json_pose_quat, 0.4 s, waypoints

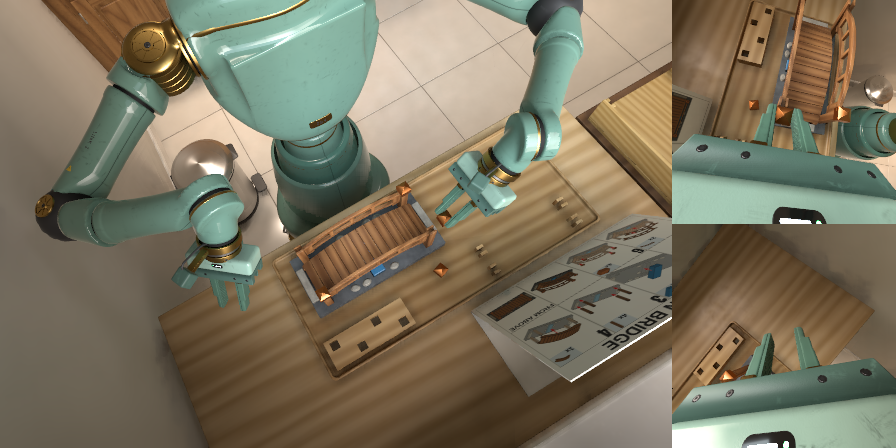R 498 -319 206, 45 -33 -83, -60 -80 -1, 30. L 528 104 160, 5 -63 -78, -100 -6 -1, 22. Base. Camera 715 -136 923, -34 6 -94, 45 89 -11
{"right": {"position": [0.498, -0.319, 0.206], "rotation": [0.087, 0.908, -0.302, 0.279], "gripper": 0.030}, "left": {"position": [0.528, 0.104, 0.160], "rotation": [0.225, 0.683, -0.649, 0.248], "gripper": 0.022}, "base": [0.000, 0.000, 0.000]}

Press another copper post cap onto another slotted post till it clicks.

{"right": {"position": [0.498, -0.320, 0.206]}, "left": {"position": [0.528, 0.104, 0.154], "rotation": [0.229, 0.684, -0.648, 0.246], "gripper": 0.000}}
